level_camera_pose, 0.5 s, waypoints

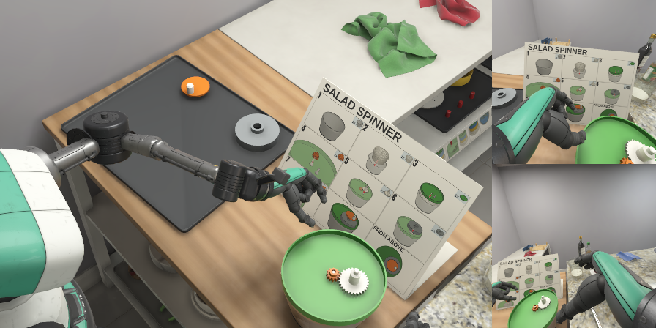R 191 792 363, 3 62 79, 91 -34 23, 96, tips 15 -12 123, 21 106 124, 4 106 125, -13 107 122, -28 104 102. L 152 981 725, 60 75 -27, -46 5 -89, 31, tips 15 -15 125, 15 -78 125, 6 -43 74, -10 -41 66, -21 -39 60. Base. Camera 2035, 1 76 65, 100 -1 0
R548698341503562579591466523096t500500500i500500500m500500500r500500500l500500500 L538745431560575473454505411031t500500500i500500500m500500500r500500500l500500500 B500500500

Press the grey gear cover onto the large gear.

L516751477565576491482504402030
